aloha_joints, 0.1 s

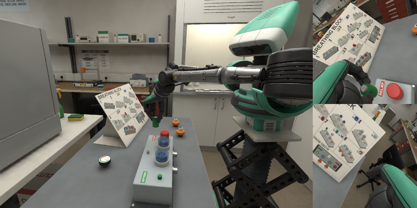R joints 99 74 -87 105 -107 65 -146, 543 -337 193, 0 0 -100, 100 0 0, 96, tips 15 -12 123, 21 106 124, 4 106 125, -13 107 122, -28 104 102. L joints 123 59 -116 109 105 -47 -4, 504 156 184, -1 -1 -100, -67 74 0, 21, tips 16 -28 124, 24 -63 125, 7 -66 125, -10 -42 56, -22 -42 51. Torso joints 271. Base. Camera 433 799 438, 10 -95 -28, -99 -11 1
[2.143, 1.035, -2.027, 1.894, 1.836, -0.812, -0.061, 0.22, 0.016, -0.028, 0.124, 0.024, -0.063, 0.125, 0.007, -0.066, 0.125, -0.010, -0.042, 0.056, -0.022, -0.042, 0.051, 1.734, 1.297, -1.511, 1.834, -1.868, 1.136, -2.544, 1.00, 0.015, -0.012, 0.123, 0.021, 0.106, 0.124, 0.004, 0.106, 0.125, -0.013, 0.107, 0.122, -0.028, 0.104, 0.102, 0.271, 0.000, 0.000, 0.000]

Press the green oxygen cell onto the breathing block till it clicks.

[2.181, 1.225, -2.025, 1.921, 1.856, -0.910, -0.173, 0.06, 0.017, -0.046, 0.119, 0.022, -0.053, 0.122, 0.006, -0.056, 0.122, -0.010, -0.042, 0.057, -0.021, -0.041, 0.051, 1.733, 1.297, -1.512, 1.835, -1.870, 1.135, -2.542, 1.00, 0.015, -0.012, 0.123, 0.021, 0.106, 0.124, 0.004, 0.106, 0.125, -0.013, 0.107, 0.122, -0.028, 0.104, 0.102, 0.272, 0.000, 0.000, 0.000]
